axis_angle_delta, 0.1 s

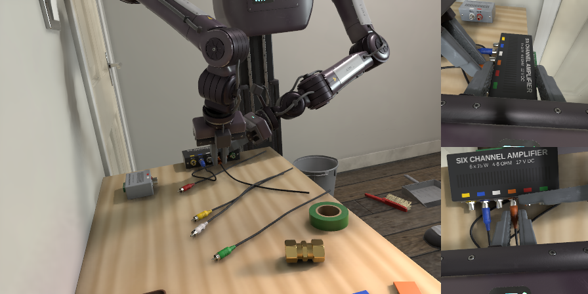R 391 -263 26, -43 0 -90, 1 100 0, 11. L 330 -241 36, 1 -93 -36, -100 0 -1, 60. Camera 1155 -406 317, -93 18 -32, 23 97 -11

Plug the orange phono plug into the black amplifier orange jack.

right position: 0.2 -0.1 -0.1; rotation: 1.00 0.01 0.03 0.1; gripper: 2.3
left position: 0.1 0.3 -1.9; rotation: 0.88 0.30 0.36 2.5; gripper: 4.9
